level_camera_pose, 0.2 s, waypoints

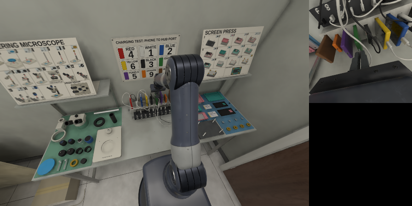R 16 575 635, -9 89 44, -98 0 -21, 6. Base. Head -12 48. Camera 762, 0 74 67, 100 0 0
R504644409491589544402500479006 B500500500 E500500

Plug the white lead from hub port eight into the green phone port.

R504643409491589544402500479000
